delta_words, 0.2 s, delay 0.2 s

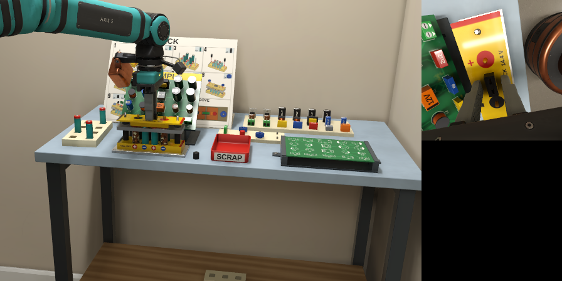R -150 359 1284, 0 100 0, -12 0 -99, 28. Camera 1312, 1 32 95, 100 -3 0

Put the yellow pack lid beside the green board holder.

R right 0 close 28
